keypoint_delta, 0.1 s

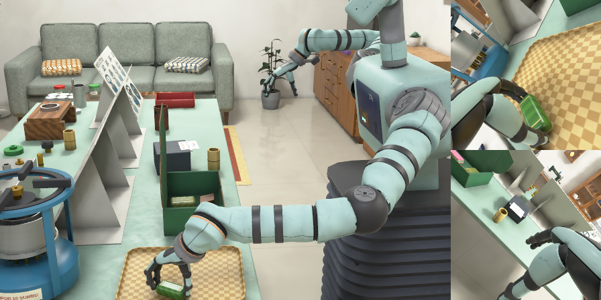R 187 465 1764, 0 100 0, -100 0 -7, 81, tips 13 -10 103, 18 89 104, 3 90 105. L -114 663 943, -1 100 0, 90 1 -43, 61, tips 13 -3 105, 18 -76 105, 3 -78 105. Base. Camera 1468, 0 35 94, 100 0 0

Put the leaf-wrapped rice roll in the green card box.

R500500500 L500492500487499507515500493t501487499i500509500m500503500 B500500500
